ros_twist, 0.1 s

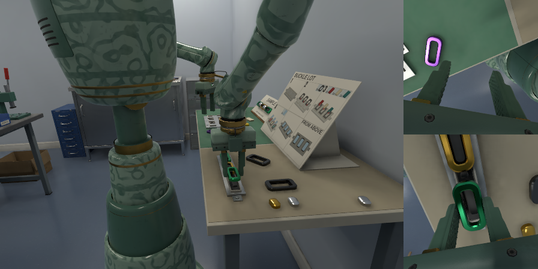R 124 -334 850, 0 0 -100, 77 -64 0, 32. L 351 -5 933, 0 0 -100, -98 -20 0, 52. Base. Camera -308 -702 1156, 62 71 -33, 74 -67 -5

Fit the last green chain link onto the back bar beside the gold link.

right_twist: {linear: {x: 0.000, y: -0.001, z: -0.028}, angular: {x: 0.00, y: 0.00, z: 0.00}}
right_gripper: {position: 0.023}
left_twist: {linear: {x: 0.000, y: 0.000, z: 0.000}, angular: {x: 0.00, y: 0.00, z: 0.00}}
left_gripper: {position: 0.052}
cmd_vel: {linear: {x: 0.000, y: 0.000}, angular: {z: 0.00}}
